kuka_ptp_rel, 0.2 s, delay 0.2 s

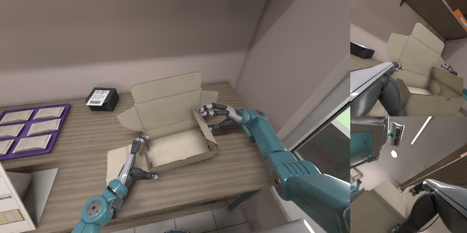R joints 34 21 2 53 124 -102 -94, 476 -207 129, 6 94 -33, 3 33 94, 96, tips 15 -10 123, 21 106 124, 4 106 125. L joints -7 12 -22 106 97 -19 -22, 400 4 62, 18 -96 -23, -96 -12 -25, 96, tips -22 12 113, 21 -129 107, -1 -141 101. Torso joints 303. Base. Head -11 48. Camera 147 -16 557, 66 -13 -74, -20 -98 0

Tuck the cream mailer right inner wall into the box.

R: PTP_REL {A1 -0.03, A2 0.01, A3 0.01, A4 0.06, A5 0.01, A6 0.02, A7 0.02}
L: PTP_REL {A1 -0.03, A2 -0.02, A3 0.02, A4 0.01, A5 0.04, A6 -0.02, A7 -0.07}
